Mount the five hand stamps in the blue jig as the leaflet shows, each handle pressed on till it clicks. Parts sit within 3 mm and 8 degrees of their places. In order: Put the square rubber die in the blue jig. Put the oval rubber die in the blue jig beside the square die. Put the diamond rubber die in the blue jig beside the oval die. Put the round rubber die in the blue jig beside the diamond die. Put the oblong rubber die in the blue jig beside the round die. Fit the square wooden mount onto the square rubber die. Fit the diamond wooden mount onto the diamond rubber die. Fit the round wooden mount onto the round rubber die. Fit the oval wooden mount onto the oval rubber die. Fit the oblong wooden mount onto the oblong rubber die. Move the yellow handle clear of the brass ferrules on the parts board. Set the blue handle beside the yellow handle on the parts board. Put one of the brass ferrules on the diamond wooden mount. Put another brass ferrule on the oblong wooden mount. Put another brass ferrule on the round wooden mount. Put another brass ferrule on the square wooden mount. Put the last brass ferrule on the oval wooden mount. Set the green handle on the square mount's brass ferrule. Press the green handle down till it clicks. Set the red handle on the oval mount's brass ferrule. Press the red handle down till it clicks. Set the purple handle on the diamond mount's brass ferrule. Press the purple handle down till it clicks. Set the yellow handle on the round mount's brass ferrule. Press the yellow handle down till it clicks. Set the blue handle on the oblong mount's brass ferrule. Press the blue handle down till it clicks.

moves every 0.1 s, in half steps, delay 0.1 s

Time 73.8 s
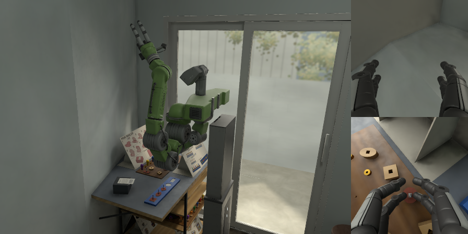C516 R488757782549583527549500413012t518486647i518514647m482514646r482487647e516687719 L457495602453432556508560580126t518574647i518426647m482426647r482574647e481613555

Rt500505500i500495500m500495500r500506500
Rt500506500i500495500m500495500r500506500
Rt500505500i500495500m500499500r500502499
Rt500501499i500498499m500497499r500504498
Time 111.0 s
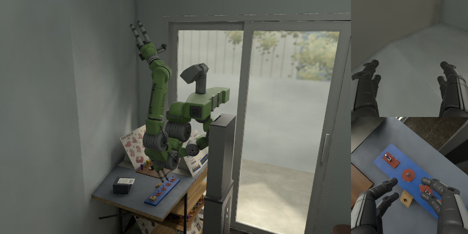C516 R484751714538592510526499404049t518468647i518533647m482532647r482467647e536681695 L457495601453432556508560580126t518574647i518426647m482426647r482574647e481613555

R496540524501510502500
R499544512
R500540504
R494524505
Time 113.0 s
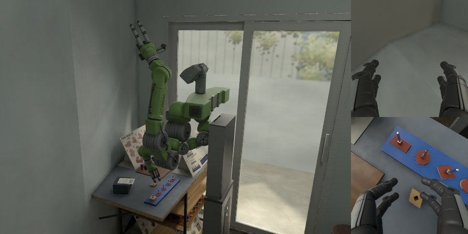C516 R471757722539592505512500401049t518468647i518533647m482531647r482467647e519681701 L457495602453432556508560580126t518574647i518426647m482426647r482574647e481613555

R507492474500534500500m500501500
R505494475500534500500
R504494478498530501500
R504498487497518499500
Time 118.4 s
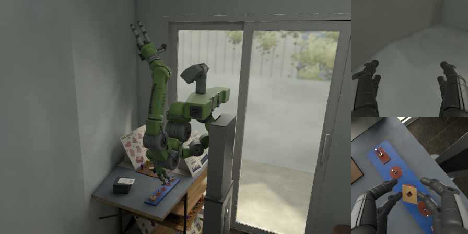C516 R487749701535592517545500411048t518468647i518532647m482523650r482477650e541680692 L457495601453432556508560580126t518574647i518426647m482426647r482574647e481613555

R503510501
R503510501
R501510502
R501512502
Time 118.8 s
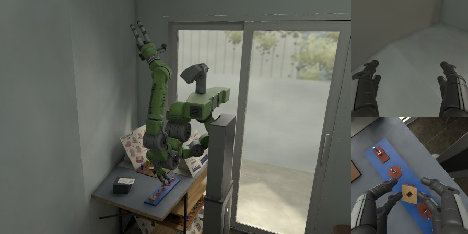C516 R487751701535592517545500411048t518468647i518532647m482523650r482477650e541681692 L457495601453432556508560580126t518574647i518426647m482426647r482574647e481613555

R503512501
R503510501
R503510501
R503512501
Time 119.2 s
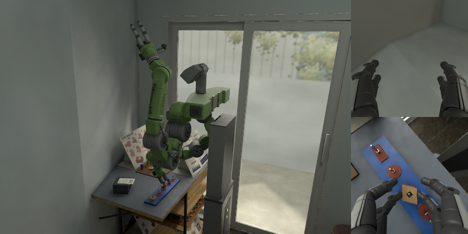C516 R487753701535592517545500411048t518468647i518532647m482523650r482477650e541682692 L457495601453432556508560580126t518574647i518426647m482426647r482574647e481613555

R501512502
R501510502
R503510501
R503512501
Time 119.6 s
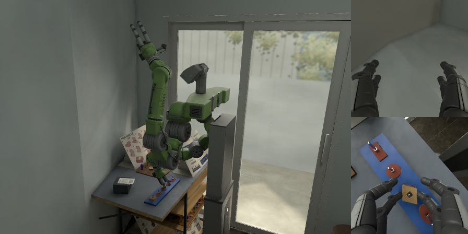C516 R487756701535592517545500411048t518468647i518532647m482523650r482477650e541683692 L457495601453432556508560580126t518574647i518426647m482426647r482574647e481613555

R503512501
R503510501
R503510501
hold
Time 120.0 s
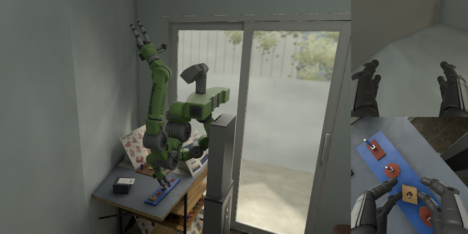C516 R487758701535592517545500411048t518468647i518532647m482523650r482477650e540684692 L457495601453432556508560580126t518574647i518426647m482426647r482574647e481613555

hold
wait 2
Ri500501500m500511500r500489500
Rm500513500r500487500
Rm500513500r500487500
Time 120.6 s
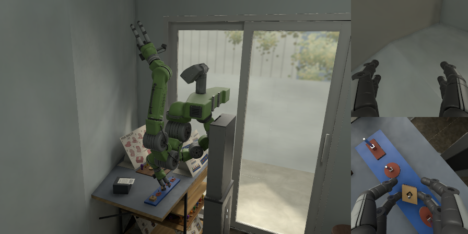C516 R487759701535592517545500411048t518468647i518532647m482526650r482473650e540684692 L457495601453432556508560580126t518574647i518426647m482426647r482574647e481613555

Rm500507499r500494499
Rm500500498r500500498
Rm500498498r500503498
Rm500498498r500502498
Rm500499498
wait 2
R501468502t500497500i500503500m500503500r500497500
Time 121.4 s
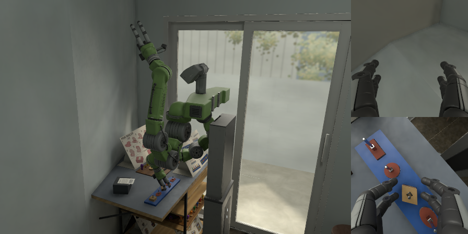C516 R487759701535592517545500411049t518468647i518533647m482533647r482467647e540684692 L457495601453432556508560580126t518574647i518426647m482426647r482574647e481613555

R499436507
R489426537500494500500
R476438572500490500500
R466468602500486500500
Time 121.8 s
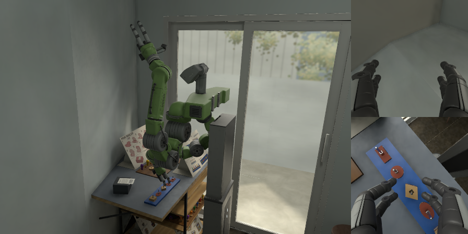C516 R486749704534592518547500412054t518465647i518535647m482535647r482465647e541681693 L457495601453432556508560580126t518574647i518426647m482426647r482574647e481613555

R460498621501482497500
R456514627502480499500
R455514628503480501500
R456514627503480501500
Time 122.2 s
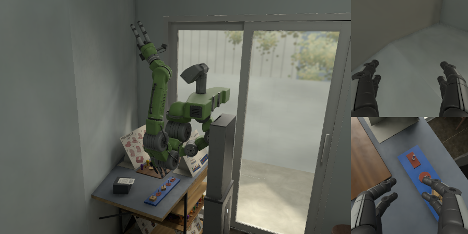C516 R478746727533592521556499417054t518465647i518535647m482535647r482465647e532683697 L457495601453432556508560580126t518574647i518426647m482426647r482574647e481613555

R456514627503478501500
R456514627502478504500
R456512627502480504500
R458512626504480503500
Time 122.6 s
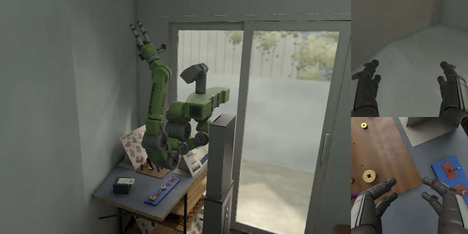C516 R468750754530592525568498426054t518465647i518535647m482535647r482464647e519684707 L457495601452432556508560580126t518574647i518426647m482426647r482574647e481613555

R458512622504480503500
R465510600502482504500
R474506573502486504500
R488504539
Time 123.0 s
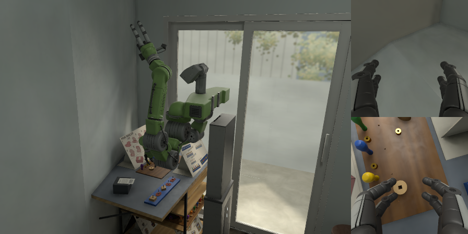C516 R459752779527592528576498435054t518465647i518535647m482535647r482464647e506678720 L457495602452432556508560580126t518574647i518426647m482426647r482574647e481613555

hold
R502498499
hold
hold
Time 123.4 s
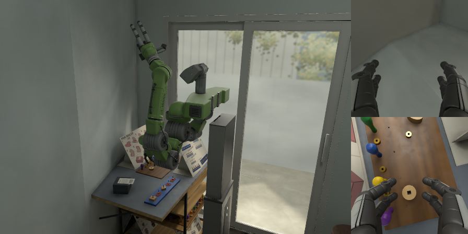C516 R457753784525592530578499438054t518465647i518535647m482535647r482464647e504677723 L457495602453432556508560580126t518574647i518426647m482426647r482574647e481613554

hold
R498518501503500501500
R498536501
R500542500
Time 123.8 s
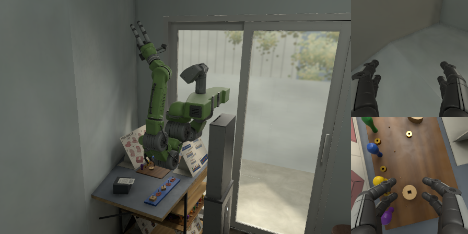C516 R457754784524592531578500438054t518465647i518535647m482535647r482464647e504677723 L457495602453432556508560580126t518574647i518426647m482426647r482574647e481613555

R500536500
R502522499
hold
hold
